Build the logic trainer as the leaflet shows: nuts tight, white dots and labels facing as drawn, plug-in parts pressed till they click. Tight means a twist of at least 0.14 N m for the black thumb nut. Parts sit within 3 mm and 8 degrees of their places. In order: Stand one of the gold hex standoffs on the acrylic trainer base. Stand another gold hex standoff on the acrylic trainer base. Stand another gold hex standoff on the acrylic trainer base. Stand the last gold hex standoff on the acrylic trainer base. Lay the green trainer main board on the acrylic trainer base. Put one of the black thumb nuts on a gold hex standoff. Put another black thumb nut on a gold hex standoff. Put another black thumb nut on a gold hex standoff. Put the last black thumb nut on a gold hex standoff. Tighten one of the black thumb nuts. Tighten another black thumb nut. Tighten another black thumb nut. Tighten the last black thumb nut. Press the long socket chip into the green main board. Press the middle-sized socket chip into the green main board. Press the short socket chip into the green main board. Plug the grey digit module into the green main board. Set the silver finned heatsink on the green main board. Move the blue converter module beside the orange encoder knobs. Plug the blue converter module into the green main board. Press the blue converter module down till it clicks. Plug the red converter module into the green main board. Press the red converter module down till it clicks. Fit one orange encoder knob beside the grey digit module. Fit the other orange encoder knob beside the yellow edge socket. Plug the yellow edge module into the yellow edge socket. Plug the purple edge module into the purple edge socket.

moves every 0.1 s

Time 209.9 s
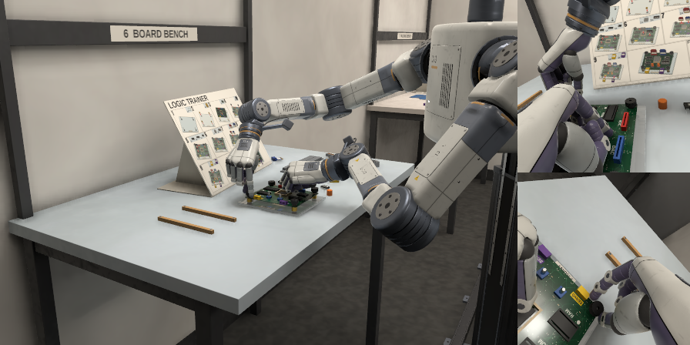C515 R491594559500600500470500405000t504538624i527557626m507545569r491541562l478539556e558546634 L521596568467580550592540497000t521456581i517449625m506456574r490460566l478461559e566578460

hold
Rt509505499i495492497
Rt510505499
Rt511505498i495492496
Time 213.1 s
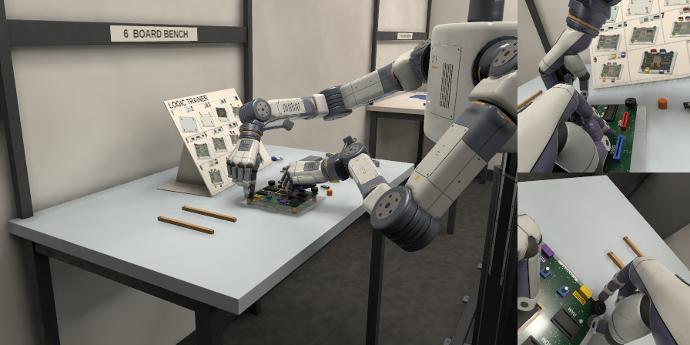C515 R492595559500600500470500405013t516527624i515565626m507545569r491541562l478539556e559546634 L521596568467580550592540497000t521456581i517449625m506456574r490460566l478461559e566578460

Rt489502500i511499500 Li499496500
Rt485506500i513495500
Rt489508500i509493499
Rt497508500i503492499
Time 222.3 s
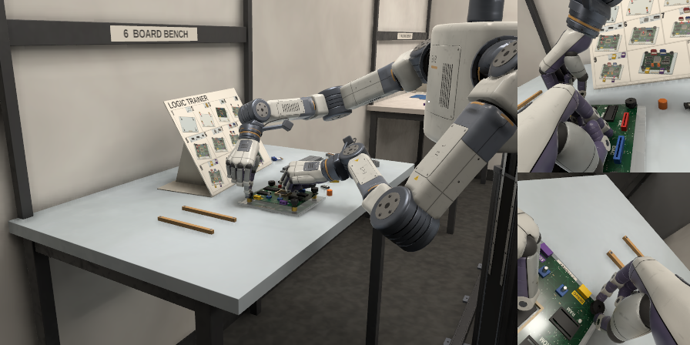C515 R491595559500600500470500405005t511533624i517561626m507545569r491541562l478539556e559547634 L520596568467580550592540497000t521456581i517450625m506456574r490460566l478461559e566578460

Ri499489497
Rt505497500i499502500 Li498495501
Rt503494500i499505500
Rt502494500
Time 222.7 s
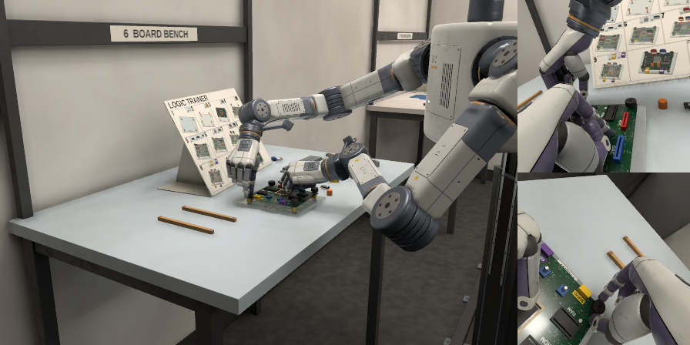C515 R492595559500600500470500405011t516529624i515564626m507545569r491541562l478539556e559546634 L520596568467580550592540497000t521456581i517449625m506456574r490460566l478461559e566578460

Rt496497500i505502500
Rt489502500i510499500
Rt486506500i514495500
Rt489508500i510493500
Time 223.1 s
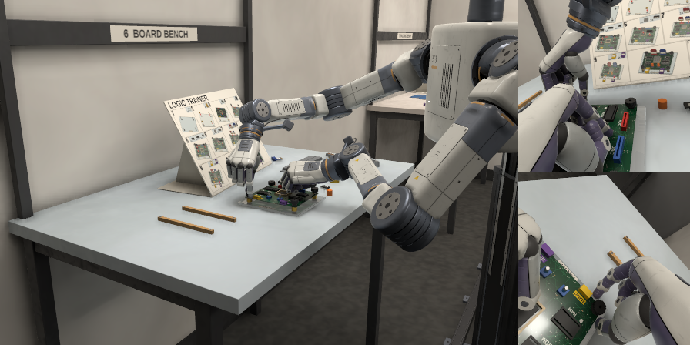C515 R492595559500600500470500405008t503530624i528563626m507545569r491541562l478539556e559546634 L521596568467580550592540497000t521456581i517449625m506456574r490460566l478461559e566578460

Rt497508500i503492499
Rt505510500i497489498
Rt509511499i494487497
Rt509506500i494489497
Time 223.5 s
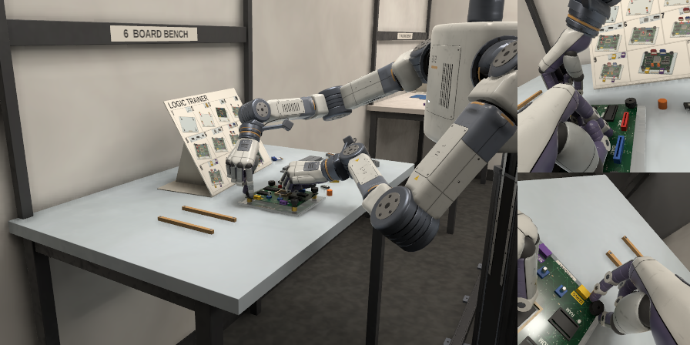C515 R491595559500600500470500405000t504538624i527557626m507545569r491541562l478539556e558546634 L521596568467580550592540497000t521456581i517449625m506456574r490460566l478461559e566578460

Rt509504499
Ri495492497
Rt510505498i495492496
Rt511506498i495492496
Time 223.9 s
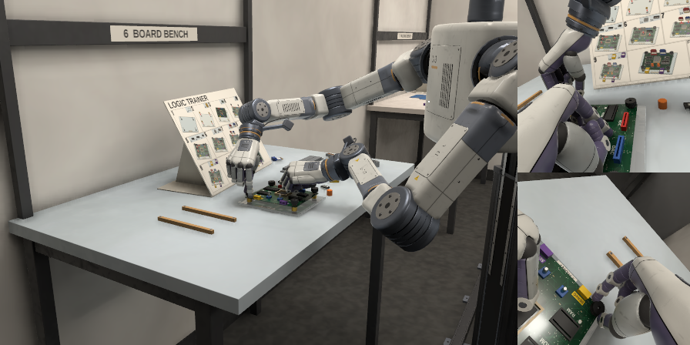C515 R492595559500600500470500405001t506536624i523559626m507545569r491541562l478539556e559546634 L521596568467580550592540497000t521456581i517449625m506456574r490460566l478461559e566578460

Rt512507498i495491496
Rt512508497i495491496
Rt511509497i496490496
Rt510510497
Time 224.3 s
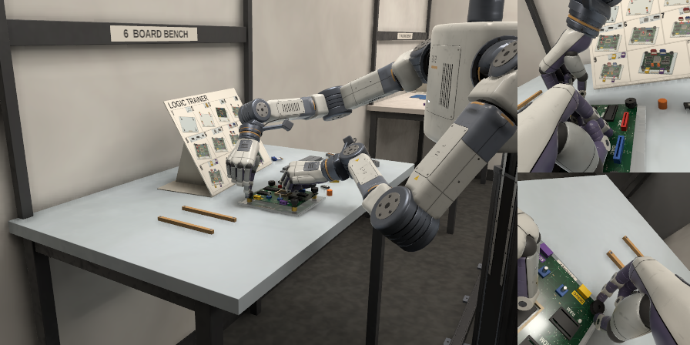C515 R491595559500600500470500405005t511533624i517561626m507545569r491541562l478539556e559546634 L520596568467580550592540497000t521456581i517449625m506456574r490460566l478461559e566578460

Rt506498500i498501500
Rt505495500i499504500
Rt505494500i499505500
Rt499496500i502503500
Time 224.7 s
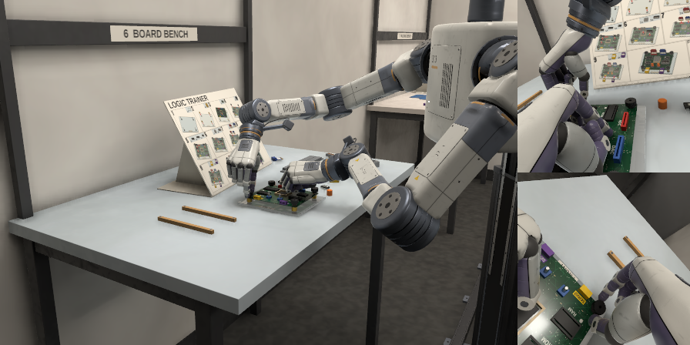C515 R492595559500600500470500405012t516528624i515565626m507545569r491541562l478539556e559546634 L521596568467580550592540497000t521456581i517449625m506456574r490460566l478461559e566578460

Rt491500500i508500500
Rt486504500i512496500
Rt487507500i512493500
Rt494508500i506493500
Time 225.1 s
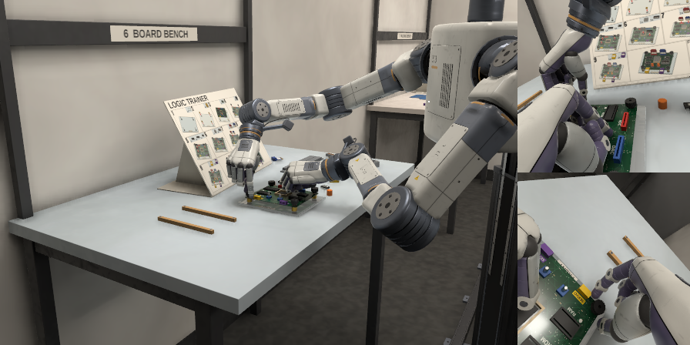C515 R491595559500600500470500405007t501531624i529562626m507545569r491541562l478539556e559546634 L521596568467580550592540497000t521456581i517449625m506456574r490460566l478461559e566578460

Rt502509500i499491499
Rt508511499i495488497
Rt509510498i494488496
Rt509505499i496492497
